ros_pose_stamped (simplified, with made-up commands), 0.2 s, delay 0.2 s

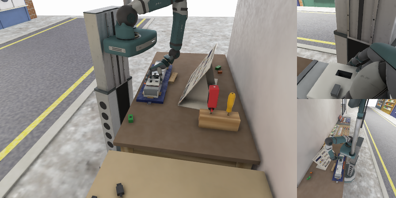R 157 100 76, 22 -63 -75, -94 -34 1, 57, tips 15 -1 125, 16 96 126, 6 45 63. Base. Camera 753 -895 688, -46 71 -54, 85 53 -3
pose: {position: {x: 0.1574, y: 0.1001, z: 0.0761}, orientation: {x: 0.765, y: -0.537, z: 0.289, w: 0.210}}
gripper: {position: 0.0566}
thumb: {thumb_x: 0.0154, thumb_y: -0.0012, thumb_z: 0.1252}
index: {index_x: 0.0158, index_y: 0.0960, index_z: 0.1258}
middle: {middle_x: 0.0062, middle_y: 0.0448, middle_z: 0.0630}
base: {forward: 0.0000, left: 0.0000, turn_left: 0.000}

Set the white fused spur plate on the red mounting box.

pose: {position: {x: 0.1583, y: 0.0979, z: 0.0747}, orientation: {x: 0.761, y: -0.541, z: 0.288, w: 0.211}}
gripper: {position: 0.0418}
thumb: {thumb_x: 0.0148, thumb_y: 0.0077, thumb_z: 0.1262}
index: {index_x: 0.0151, index_y: 0.0876, index_z: 0.1273}
middle: {middle_x: 0.0062, middle_y: 0.0449, middle_z: 0.0631}
